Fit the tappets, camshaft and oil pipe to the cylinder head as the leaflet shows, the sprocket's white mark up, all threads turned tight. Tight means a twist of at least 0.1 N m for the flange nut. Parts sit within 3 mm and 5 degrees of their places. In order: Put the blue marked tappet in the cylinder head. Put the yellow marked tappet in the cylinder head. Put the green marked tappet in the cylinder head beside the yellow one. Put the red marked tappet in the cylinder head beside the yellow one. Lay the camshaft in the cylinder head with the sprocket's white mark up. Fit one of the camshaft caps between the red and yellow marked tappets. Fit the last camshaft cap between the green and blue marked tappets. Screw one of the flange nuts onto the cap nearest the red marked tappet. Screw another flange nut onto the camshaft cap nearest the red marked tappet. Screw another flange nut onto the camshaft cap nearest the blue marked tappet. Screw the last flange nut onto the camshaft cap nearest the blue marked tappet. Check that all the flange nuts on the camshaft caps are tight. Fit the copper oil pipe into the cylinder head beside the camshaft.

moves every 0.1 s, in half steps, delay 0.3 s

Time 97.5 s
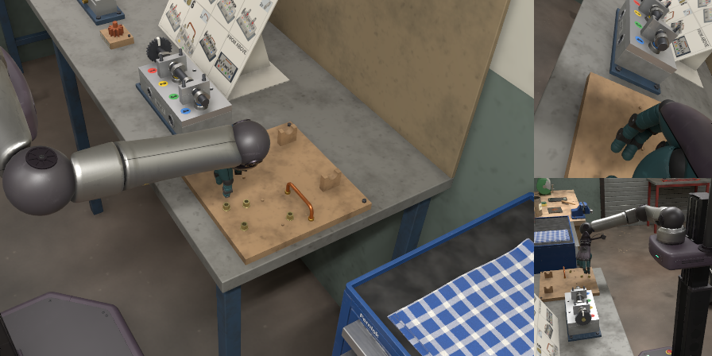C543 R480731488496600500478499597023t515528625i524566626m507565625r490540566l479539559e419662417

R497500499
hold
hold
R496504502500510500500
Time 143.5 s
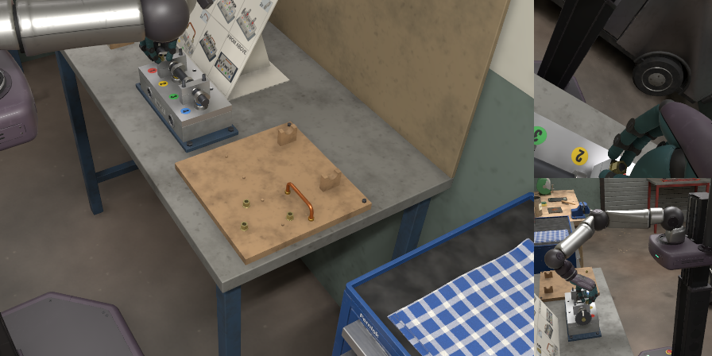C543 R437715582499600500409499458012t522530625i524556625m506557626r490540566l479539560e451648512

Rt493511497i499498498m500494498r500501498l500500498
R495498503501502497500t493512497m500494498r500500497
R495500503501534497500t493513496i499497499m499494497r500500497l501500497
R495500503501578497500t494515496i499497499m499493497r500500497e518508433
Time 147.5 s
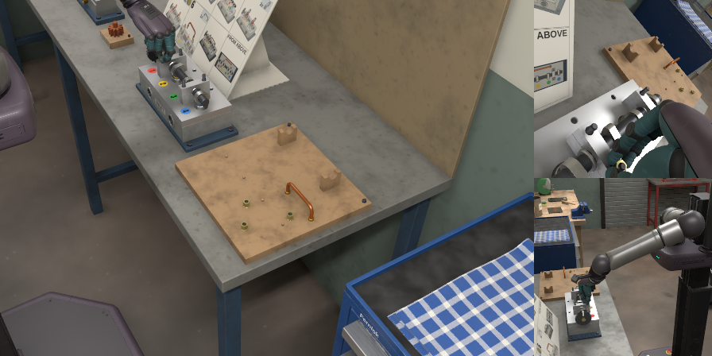C543 R438716584500600501582501442003t517536624i523551624m506556625r490543556l478542551e339626566

R493498495500572500500m500492497e559524515
R491498496501552502500t500508498i499498499m500496499
R490500498501532502500t499500500i500501500m499500500
R490500498t500498500i500503500m499502500
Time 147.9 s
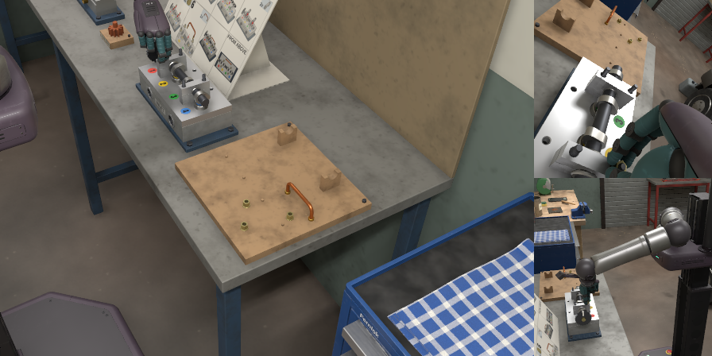C543 R438716583501600500538500408003t517535624i523551624m506556625r490543556l478542551e349634570

Rt500497499i500505500m499504499
Rt498495499i501510500m500507500r500498502l500499502
Rt497494500i500511501m500508501r500499503l500499503
Rt497497500i500509500m501507501r500498507l501498506
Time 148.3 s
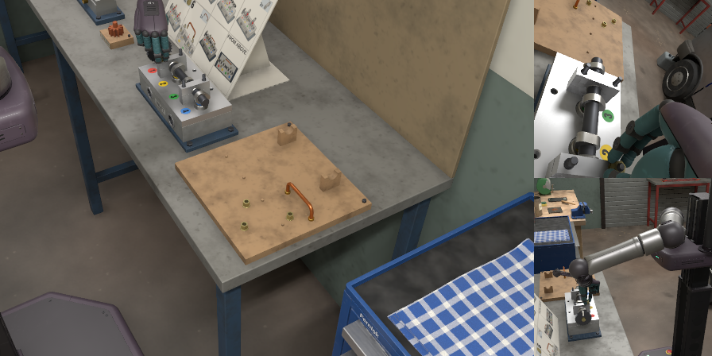C543 R438716583501600500517499401007t518533625i523553625m506558625r490543556l478542551e355636571

Rt498500500i500503500m501502500l501499504
Rt499502500m500499500r500500503l500500503
Rr500500502l500500502
Rr500500502
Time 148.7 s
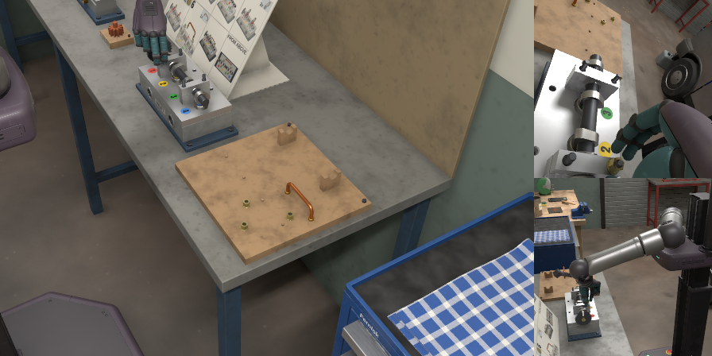C543 R437716583500600500516500401023t515528624i523565625m506566625r490541561l478540555e355636571

Rm500499500r500500502
Rr500500502l501500501
hold
hold
Rl500499501
hold
R501498497
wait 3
R500498496500466500500
R500498496500430500500
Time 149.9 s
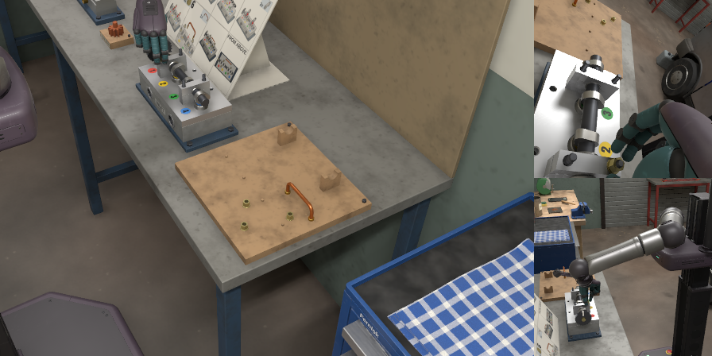C543 R437716583500600500516500401020t515529624i524565625m506564625r490540566l478539560e355636571

R498498496500400500500e411478477
R496498497500392500500
R498496496499416498500
hold
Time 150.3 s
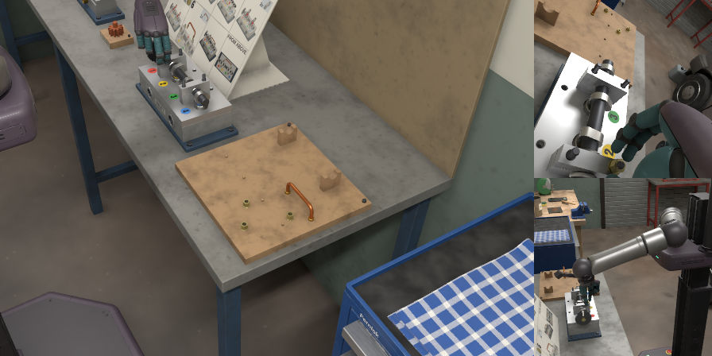C543 R437716583500600500534500406020t515529624i524565625m506564625r490540566l478539560e352635571

hold
Rt500504500i500497500m500495500
hold
Rt500504500i500497500m500495500
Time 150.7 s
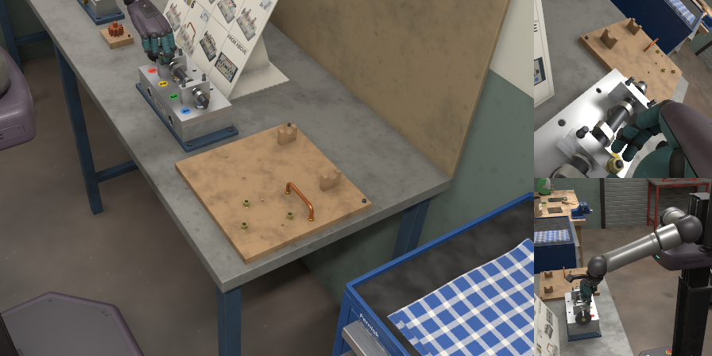C543 R437716583500600500569500427020t515529624i524565625m506564625r490540566l478539560e341630567

Rt500504500i500497500m500495500
Rt500504500i500497500m500495500
Rt500499500i500497500m500495500
Ri500496501m500495500
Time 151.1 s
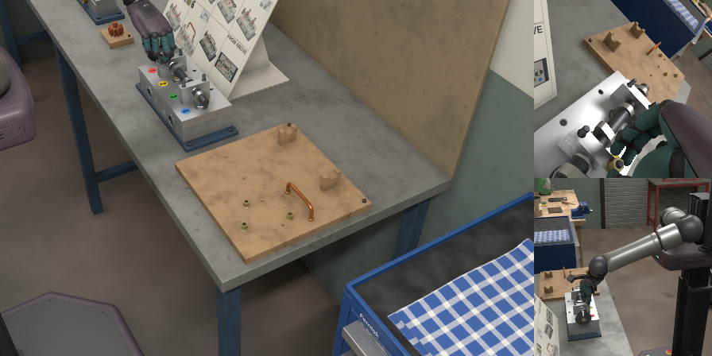C543 R437716583500600500571500430013t515533624i524562625m506559625r490540566l478539560e340630567

Rm500495500
Ri500495500m500499499
Ri500493499
Rt501510497i499495498m500494497r500500499l501500499
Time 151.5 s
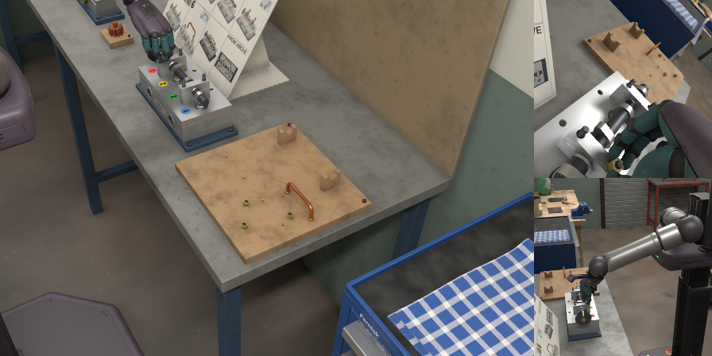C543 R437715583500600500571499429009t515532625i524558626m506554626r490540566l478539560e340630567

Rt502519494i497491496m499489495r500500497l501500497
R497500499500502500500t503526490i497488494m499485493
R497500499501516502500r500500497l501500497
R500500500503534501500r500500497l501501497
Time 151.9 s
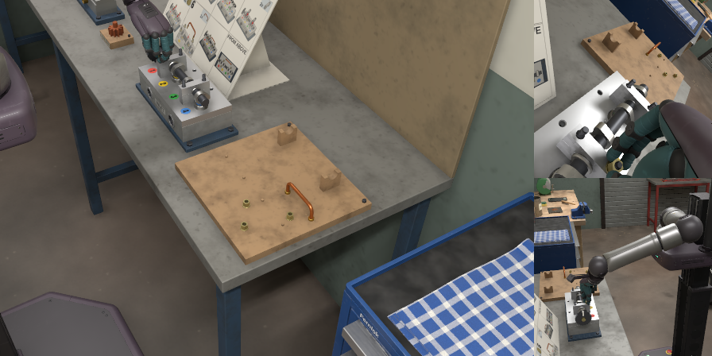C543 R437715583500600500571499429006t515533624i524555626m507554626r490540565l479539559e340630567

R502500504503550501500t501525490
R502500504502558499500i496489495m496485492r500500497l500500498
R501500502502560499500l500500498
R501500502502558499500t505525490i496490496m496484491r500501497l500500498
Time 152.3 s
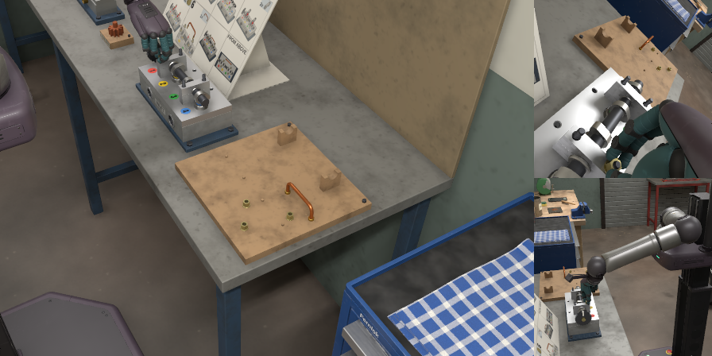C543 R437715582500600499564499423005t516534624i526554625m509554626r490540561l479539555e341631568

R498500501502554499500
R497502499503552501500t508524490m497482490r500501498l500501499e543516510
R498500496503548501500t506521492i497492497m501485492r500501498
R498500496503548501500t504523491i497490496m501485492l500501499
